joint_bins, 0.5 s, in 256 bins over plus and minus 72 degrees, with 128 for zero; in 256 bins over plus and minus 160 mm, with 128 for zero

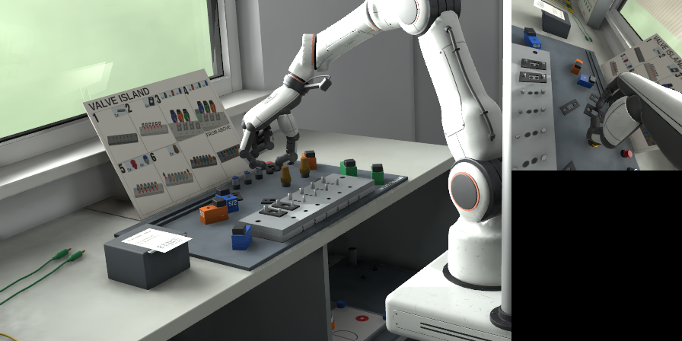R joints 21 20 93 21 72 -111, 639 -81 71, -1 1 -100, 63 78 0, 10, tips 25 44 155, 25 88 157, 9 64 89, -15 61 80, -31 60 72. Torso joints 403. Base. Camera -564 1422 656, 61 -74 -29, -78 -62 -8

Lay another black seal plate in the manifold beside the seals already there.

117 99 165 131 71 210 0 128 128 128 128 128 128 128 128 128 128 128 128 128 128 128 128 128 128 128
